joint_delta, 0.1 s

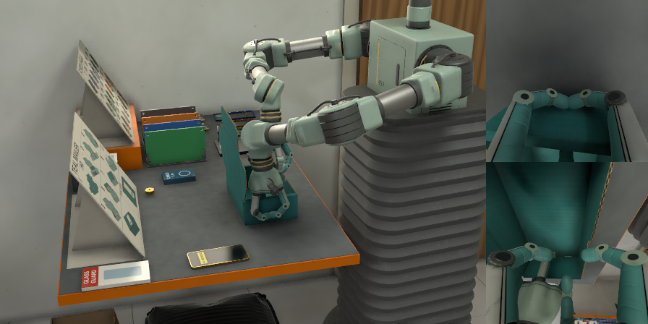R joints 83 23 -94 107 -123 80 94, 455 10 93, 5 30 -95, -85 52 12, 48, tips 0 -32 133, 27 16 133, -27 16 133. L joints 84 20 -108 85 -120 92 68, 505 116 13, -9 11 -99, 88 48 -2, 6, tips 0 9 127, 6 -1 127, -14 -10 132. Torso joints 420. Base. Camera 993 1624 887, -24 -88 -40, -96 28 -3

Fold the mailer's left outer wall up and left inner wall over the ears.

R405506567561431392598501t500501500i500500500m500500500 L499497495497496502502494t500487488i485506485m525516478 B500500500
